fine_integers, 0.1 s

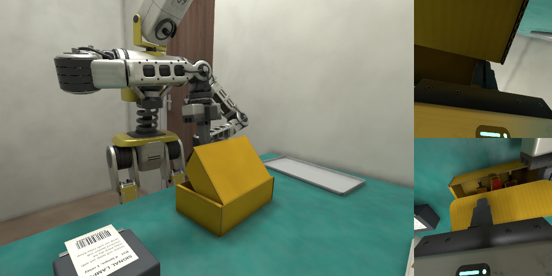R 433 -12 972, 17 2 -99, -15 99 0, 0. L 448 139 912, 98 16 -9, -16 99 -1, 3. Base. Camera 906 -374 1129, -77 60 -22, 61 79 3
43329,-1214,97200,-2303,29643,174,0,44781,13924,91207,-1424,16529,1090,261,0,0,0

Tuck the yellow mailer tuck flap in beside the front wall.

43604,-1267,96873,-2259,29576,221,0,44803,13970,91222,-1501,16512,1069,453,22,-11,-3
